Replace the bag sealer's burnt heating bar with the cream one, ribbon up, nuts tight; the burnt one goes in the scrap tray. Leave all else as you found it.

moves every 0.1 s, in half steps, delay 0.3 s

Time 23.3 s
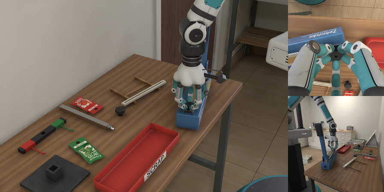C533 R534662484500600500402500479022t500481646i518495646m511515646r489515645l483494645e589513492

R503498501502396499500
R503496501500396500500
R503498501500396500500
R503498501500396500500
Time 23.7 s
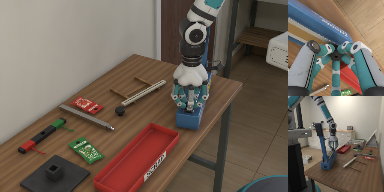C533 R534662484500600500446500416022t500481646i518495646m511516646r489515645l483494645e589514491

R503496501500394500500i489501494l508504495
R503498501500396500500
R503498501500396500500
R503496501500396500500t500505498i493501497m497493497r503496498l506502498
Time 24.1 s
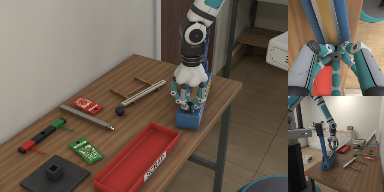C533 R534662484500600500521500402022t500481646i517495646m511516646r489515645l483494645e589514491

R503498501500396500500t500501499i499501499m499498499r501499499l502501499
R503498501498402501500t500499500i501500500m500501500r500501500l500499500
R503498501498438501500m501501500r500501500l499500500
Rt500499500i501499500r500501500
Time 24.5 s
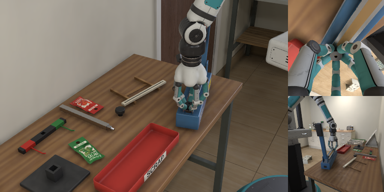C533 R534662484500600500584500446022t500481646i517494646m511516646r489515645l482494646e589514491

Rm501500500r499501500l499501500
R502498499501508502500t500496500i503498500m503502500r498503500l496500500
R502498499500544500500i503499500r498503500l496500499
R503498501500582500500i503499500m502503500
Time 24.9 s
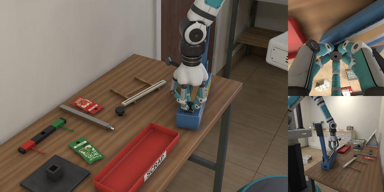C533 R534662484500600500598500481025t500479646i519494646m511517646r488517645l480493646e589513492

R503498501500600500500t500498500i503499500m502502500l498499500
R502498499500604500500i503499501m501502500r499501501
R502498499500604500500r499501501l499499501
R503498501500604500500r499501501
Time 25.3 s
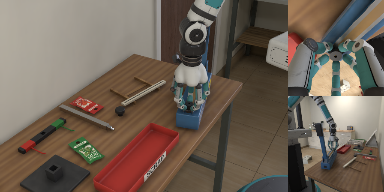C533 R534662484500600500582500443032t500475646i522493646m514519646r486519645l477493645e589513492

R503498501500604500500
R503498501500604500500m501500500
R502498499500604500500
R502498499500604500500
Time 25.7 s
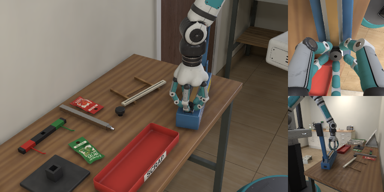C533 R534662484500600500517500401035t500474646i524492647m515521646r485520646l476492646e589513491

R501498502500604500500
R501498502500604500500r499501500
R503498501500604500500
R502498499500604500500
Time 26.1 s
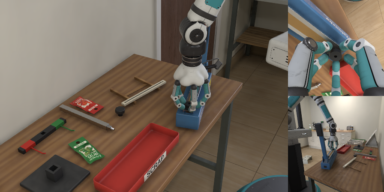C533 R534662484500600500451500413035t500474646i524492647m515521646r485520646l476492646e589513491

R502498499500604500500
R503498501500604500500
R503500501501604502500
R503498501499604503500
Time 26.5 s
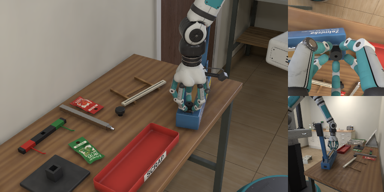C533 R534662484500600500401500483036t500474646i524492647m516521646r485521646l476492646e589513491

R503498501498604501500
R503498501500604500500
R502498499500604500500
R502498499500604500500
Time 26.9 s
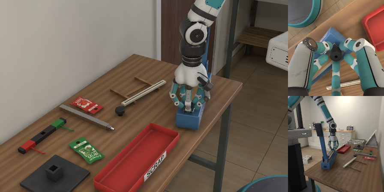C533 R534662484500600500418500558036t500474646i524492647m516521646r484521646l476492646e589513491

R501498502500604500500
R503498501500604500500
R503498501500604500500
R503498501501604502500
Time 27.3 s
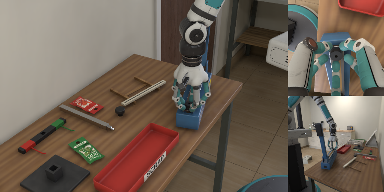C533 R534662484500600500484500599036t500474646i524492647m516521646r484521646l476492646e589513491

R503498501501604502500t500503500i496501500m498498500r502497500l503501500
R502498499498604501500t500504500i495502500m497497500l504501500
R502498499498584501500t500504500r503496500
R503498501500542500500t500504500i496502500m497496500r503496500l504501500
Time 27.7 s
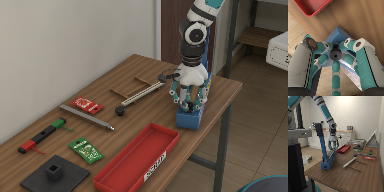C533 R534662484500600500558500581036t500474646i524492647m516521646r484521646l476492646e589513491

Rt500504500r503496500l504501500
Rt500503499i495502498m498497498r502497498l504501498
R503500501500500500500t500505497i491503495m496494496r504494496l507502496
Rr504495496
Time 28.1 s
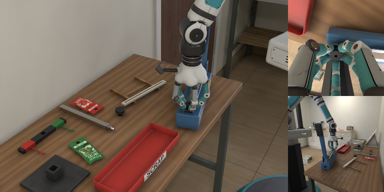C533 R534662484500600500589500545026t500479647i519494647m512517646r488517647l480493646e589513492

R503498501500480500500t500505497
R503496501500438500500
R503496501500408500500l506503497
R503498501500398500500t500506497i491502495m497493496r504495496l507503496
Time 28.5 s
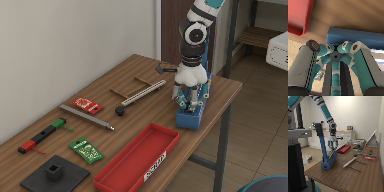C533 R534662484500600500589500546023t500480646i518495646m511516645r489515645l482494645e589514492

R503498501500396500500t500507497i490502495m496492496r505494496l508504496
R503496501500396500500
R503496501500396500500
R503496501500396500500
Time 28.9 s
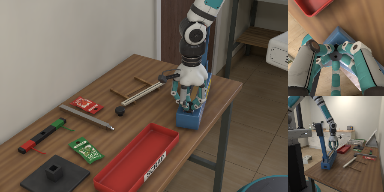C533 R534662484500600500540500592022t500480646i518495646m511516645r489515645l482494645e589514491

R503496501500396500500
R503498501500396500500
R503496501500396500500
R503496501500396500500
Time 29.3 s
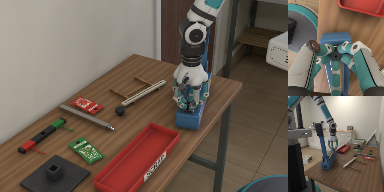C533 R534662484500600500464500593022t500481646i518495646m511516645r489515645l483494645e589514491

R503498501500396500500i489502494
R503498501500396500500
R503496501500396500500
R503496501500396500500
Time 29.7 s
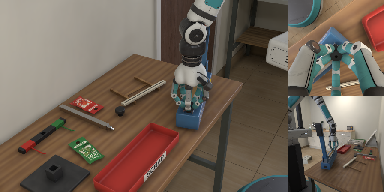C533 R534662484500600500408500540022t500481646i518495646m511516645r489515645l483494645e589513491

R503498501500396500500
R503498501500396500500
R503496501500396500500
R503496501500396500500
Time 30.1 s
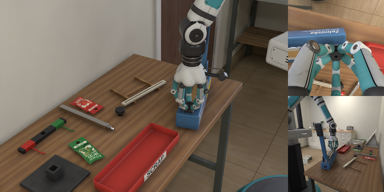C533 R534662484500600500404500473022t500481646i517495646m511516645r489515645l483494645e589513492

R502498499500396500500m497491495
R502498499501394502500
R503496501501394502500
R503496501500396500500
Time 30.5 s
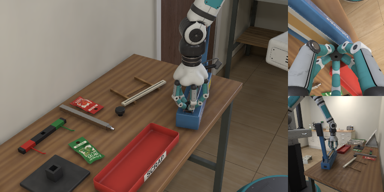C533 R534662484500600500460500409022t500481646i517495646m511516645r489515645l482495645e589513492

R503498501500396500500
R503498501500396500500
R503496501500396500500t500505497i492502496m497494497r503495497l506503497
R503498501500396500500t500502499i497501499m499498499r501498499l502501499
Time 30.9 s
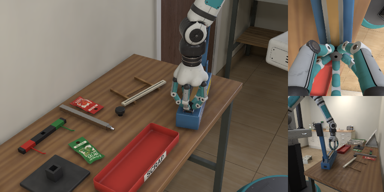C533 R534662484500600500537500407022t500481646i517495646m511516645r489515645l482494645e589513491

R503498501500400500500t500499500i501500500m501500500r500501500l499500500
R503498501500432500500m501500500r500501500
R503498501500472500500t500499500i501499500m501500500r500501500
Rt500499500m501501500l499500500
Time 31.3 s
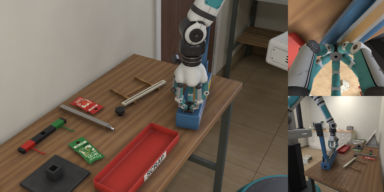C533 R534662484500600500592500460023t500480646i518495646m511516645r488515645l482494646e589513492

R502498499500502500500t500497500i503499500m502502500r498503500l497500500
R502498499500536500500i503499500m502503500l496500500
R502498499501578502500i503499500m501502500
R503498501501598502500t500498500i503499500m501501500l498499500
